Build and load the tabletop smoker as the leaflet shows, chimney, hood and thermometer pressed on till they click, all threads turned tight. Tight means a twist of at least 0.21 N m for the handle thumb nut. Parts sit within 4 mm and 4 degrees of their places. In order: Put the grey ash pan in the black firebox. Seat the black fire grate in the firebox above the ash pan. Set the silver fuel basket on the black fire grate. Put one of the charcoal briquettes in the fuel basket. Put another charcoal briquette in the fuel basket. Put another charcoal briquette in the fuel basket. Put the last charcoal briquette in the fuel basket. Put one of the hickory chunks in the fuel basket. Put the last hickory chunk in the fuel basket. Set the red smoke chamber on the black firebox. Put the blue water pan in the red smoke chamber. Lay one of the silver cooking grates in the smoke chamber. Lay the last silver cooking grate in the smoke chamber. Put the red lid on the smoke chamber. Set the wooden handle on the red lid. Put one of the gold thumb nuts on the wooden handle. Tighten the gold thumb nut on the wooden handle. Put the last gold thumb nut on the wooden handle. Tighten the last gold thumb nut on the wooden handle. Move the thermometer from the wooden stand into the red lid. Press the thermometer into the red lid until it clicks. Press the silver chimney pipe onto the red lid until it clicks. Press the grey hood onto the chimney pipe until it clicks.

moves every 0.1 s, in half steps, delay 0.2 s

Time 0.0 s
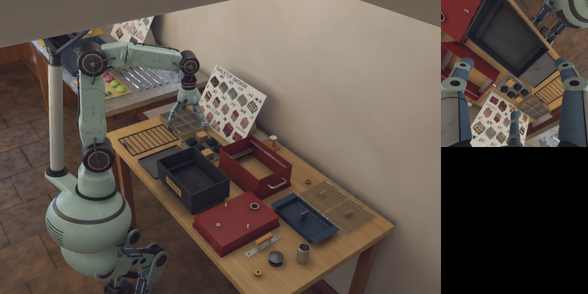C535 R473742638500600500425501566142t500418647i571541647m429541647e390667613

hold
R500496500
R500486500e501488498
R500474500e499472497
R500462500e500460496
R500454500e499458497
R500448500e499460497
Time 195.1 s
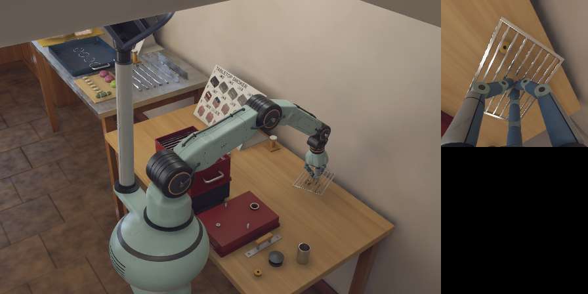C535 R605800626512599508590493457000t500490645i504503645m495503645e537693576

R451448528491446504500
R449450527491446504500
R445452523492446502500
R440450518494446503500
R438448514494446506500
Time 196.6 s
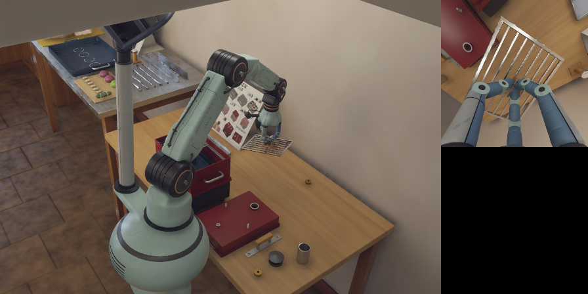C535 R547759630496600497543504590000t500490645i504503645m495504645e505652573

R393450468500448509500
R393452468500448509500
R394452466499448511500
R392452465501448512500
R391454467501448512500
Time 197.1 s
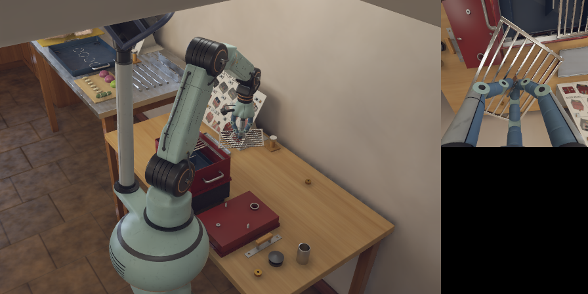C535 R518746621492599493493506600000t500490645i504503645m495504645e489638560

R387466465501448512500
R389484466501448512500
R409528472502456513500
R432568479502468510500
R461580488500482504500
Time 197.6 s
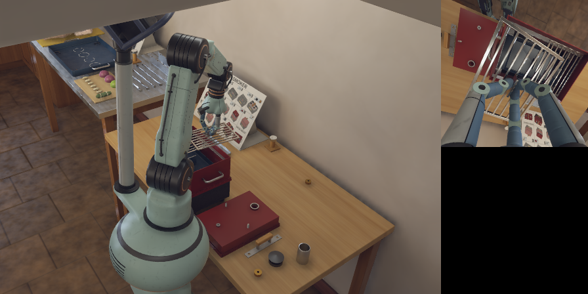C535 R488744611486598489446501584000t500490645i504503645m495504645e478632549

R486564497501494503500
R496536498
R501512498
R500500500500500500500
R500498500
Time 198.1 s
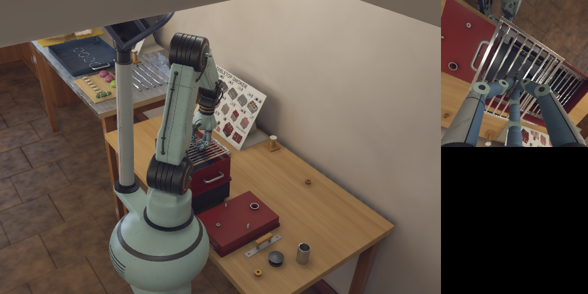C535 R485756610485598489441500581000t500490645i504503645m495504645e479634556

R500502500
R500516500
R498534499501500498500
R498544499
R498546499
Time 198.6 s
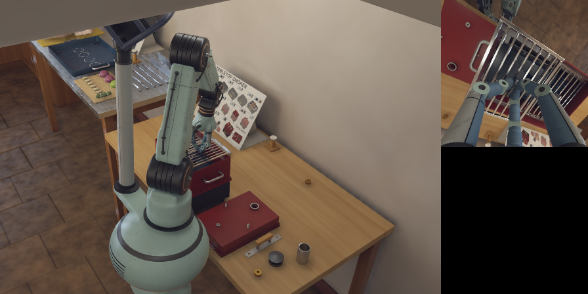C535 R484760610485598489441500581000t500490645i504503645m495504645e480635559

R500534500
R500520500
R500510500
hold
hold
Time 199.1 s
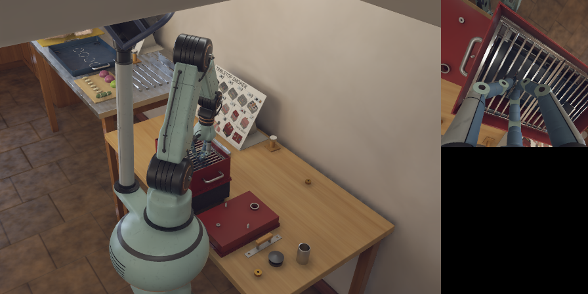C535 R484768610486598489441501581000t500490645i504503645m495504645e481638564

Rt500520488i477486480m523486481
R500498500t500507497i491495495m509495495
Rt500499500i501500500m499500500
Rt500497500i502501500m497501500
Rt500496499i504502499m496502499
Rt500490500i510505500m491505501
Rt500490500i511506500m491505501
R500498500t500496501i509504501
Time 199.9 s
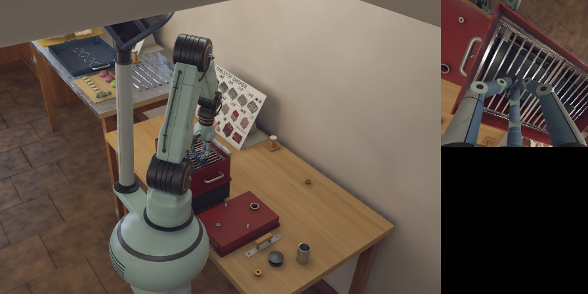C535 R484768610486598489441501581007t500485646i508506645m491506645e481638564

R500486500m496502501
R500472500
R500456500
R500444500
R500444500
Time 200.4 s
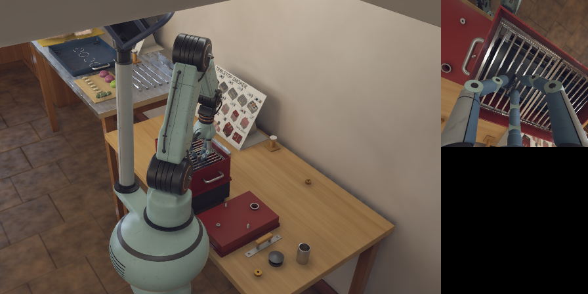C535 R484764610486598489441501581025t500479647i518510646m483510646e480636560

R500458500
R500478500
hold
R500498500
hold
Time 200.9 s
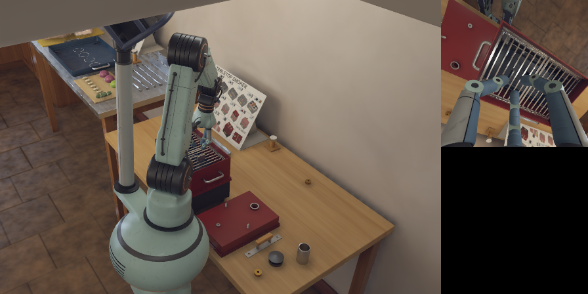C535 R484753610486598489441501581025t500479647i518510646m482510647e478633554

hold
B499502500
B498506500
B497510500
B495514500
B494517500
